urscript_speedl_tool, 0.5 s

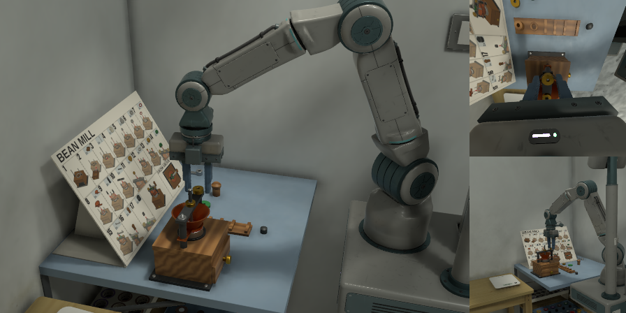R -79 590 1007, 0 100 -1, 99 0 -13, 34. Camera 767, 0 46 89, 100 -1 0

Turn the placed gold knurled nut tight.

speedl(in_tool([0.000, 0.000, 0.002, 0.01, 0.01, -2.23]), a=5)
rq_move(177)
